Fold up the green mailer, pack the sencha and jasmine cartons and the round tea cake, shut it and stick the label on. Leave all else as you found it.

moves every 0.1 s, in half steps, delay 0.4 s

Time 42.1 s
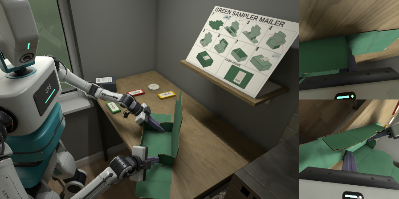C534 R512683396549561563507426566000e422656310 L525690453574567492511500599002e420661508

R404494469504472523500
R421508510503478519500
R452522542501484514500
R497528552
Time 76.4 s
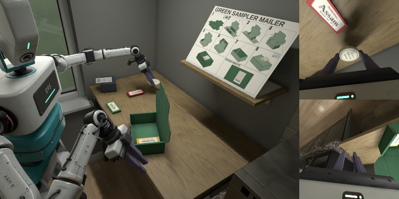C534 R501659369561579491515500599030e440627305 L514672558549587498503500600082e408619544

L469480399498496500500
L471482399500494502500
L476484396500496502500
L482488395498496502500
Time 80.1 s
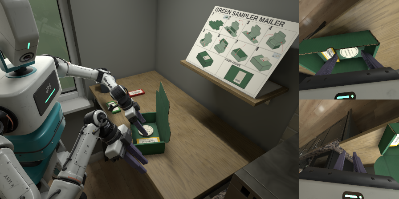C534 R501659369561579491515500599030e440627305 L499683452549587505487502599098e435638515

L498494544504510480500
L502504525502504488500
hold
L500500500
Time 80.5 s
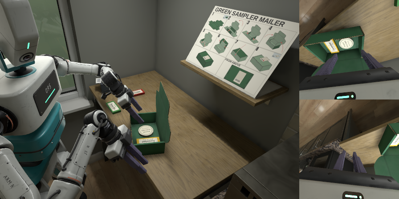C534 R501659368561579491515500599030e440627305 L494665456557582505491501600098e434631522

hold
B499500501
B492500511
B479499527
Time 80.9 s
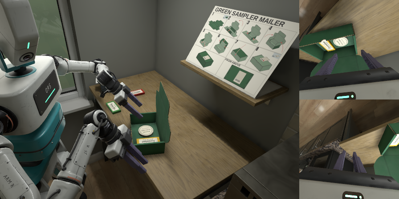C534 R501659369561579491515500599030e440627305 L494664462565576503495500600098e427631529

B469499541
R495496503 L493496503 B466499544
B473499534
R502502498 B487500516
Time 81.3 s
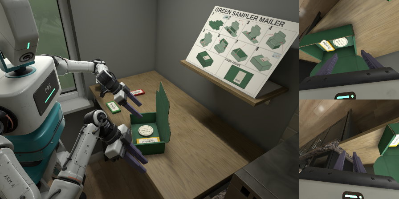C534 R500660370561579492514500599030e440627306 L493664464564577504494500600098e424630529

R503502494 L507502495
L507504497
hold
hold
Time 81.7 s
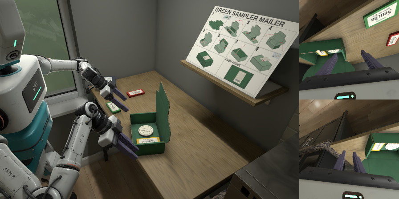C534 R490659385562579499502500600030e439627314 L471663477564576512482500598098e396630534

hold
hold
L486508524496492509530
L469516551493486519500
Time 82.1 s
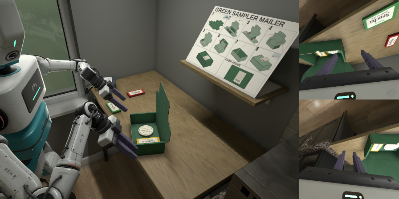C534 R491659385562579499502500600030e439627314 L472664477563576512481500598098e396631534

L456524574489480527500
L450528585488476532500
L446530588488474534500
L444530586488474532500
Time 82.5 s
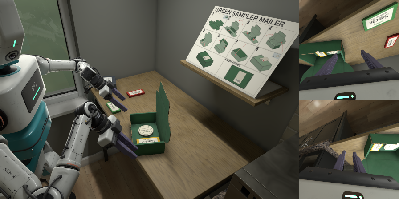C534 R491659385562579499502500600030e439627314 L470664479561578513479500598098e395630535

L446532576488476530500
L449536558489480527500
L461540524495488517500
L475540492
